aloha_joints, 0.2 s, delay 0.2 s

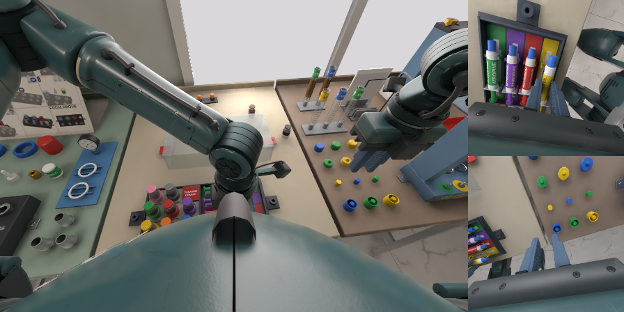R joints 84 71 -75 132 -85 98 61, 328 -264 996, 0 0 -100, 2 -100 0, 22. L joints 105 8 -113 124 97 -63 26, 251 -5 908, -8 0 -100, -99 -12 8, 15. Torso joints 392. Base. Head 0 52. Camera 104 0 1313, 62 0 -79, 0 -100 0
[1.839, 0.148, -1.965, 2.159, 1.692, -1.100, 0.461, 0.14, 1.461, 1.241, -1.306, 2.311, -1.487, 1.711, 1.057, 0.20, 0.392, 0.000, 0.000, 0.000, 0.000, 0.907]

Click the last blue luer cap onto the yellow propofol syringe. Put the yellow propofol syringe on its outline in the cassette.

[1.804, 0.167, -1.983, 2.142, 1.692, -1.084, 0.423, 0.00, 1.461, 1.240, -1.306, 2.311, -1.487, 1.710, 1.057, 0.20, 0.392, 0.000, 0.000, 0.000, 0.000, 0.905]
